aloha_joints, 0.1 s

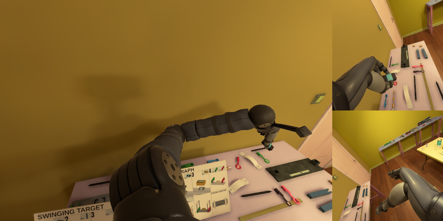R joints 28 54 21 121 73 -87 79, 498 -334 587, 40 76 -50, 86 -51 -8, 96, tips 15 -12 123, 21 106 124, 4 106 125, -13 107 122, -28 104 102. L joints 36 55 -18 110 36 -86 53, 578 385 395, 18 -7 -98, -88 -45 -13, 9, tips 15 -31 124, 15 -64 125, 7 -45 63, -10 -43 56, -22 -42 50. Torso joints 834. Base. Head 77 32. Camera 70 88 807, 19 83 -52, 98 -22 0
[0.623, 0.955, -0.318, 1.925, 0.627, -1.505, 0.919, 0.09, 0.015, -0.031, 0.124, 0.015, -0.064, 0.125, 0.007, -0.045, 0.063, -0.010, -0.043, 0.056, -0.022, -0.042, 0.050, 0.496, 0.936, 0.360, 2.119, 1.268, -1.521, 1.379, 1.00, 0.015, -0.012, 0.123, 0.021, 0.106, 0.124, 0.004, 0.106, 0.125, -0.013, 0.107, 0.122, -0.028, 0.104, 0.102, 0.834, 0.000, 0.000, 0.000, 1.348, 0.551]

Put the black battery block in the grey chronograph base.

[0.482, 1.114, -0.214, 1.958, 0.816, -1.450, 0.781, 0.00, 0.016, -0.042, 0.121, 0.017, -0.054, 0.122, 0.007, -0.045, 0.063, -0.010, -0.044, 0.056, -0.021, -0.041, 0.051, 0.495, 0.936, 0.361, 2.119, 1.267, -1.521, 1.379, 1.00, 0.015, -0.012, 0.123, 0.021, 0.106, 0.124, 0.004, 0.106, 0.125, -0.013, 0.107, 0.122, -0.028, 0.104, 0.102, 0.834, 0.000, 0.000, 0.000, 1.347, 0.551]
